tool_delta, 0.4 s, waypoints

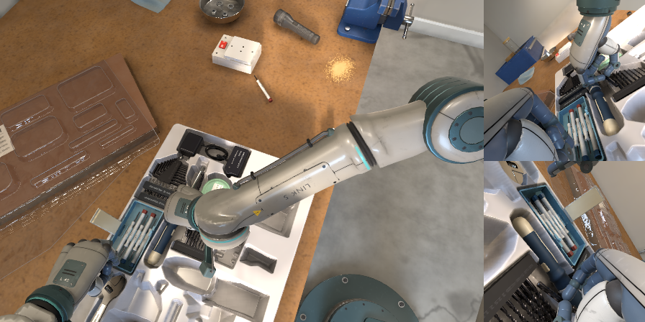R -120 671 194, 12 97 21, -95 5 30, 0, tips 18 40 103, 19 55 103, 7 33 70, -8 29 64, -17 31 56. L -253 617 90, 3 99 17, -20 17 -96, 0, tips 22 -45 80, 18 -50 119, 6 -36 86, -9 -32 78, -20 -32 71. Camera 738, -2 90 44, 100 2 0

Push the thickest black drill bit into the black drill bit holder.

R505498495501492500501t500504498i501495498m500500500r500500499l500500501 L500501500t499500500i500500500m500500501r500500500l500500500
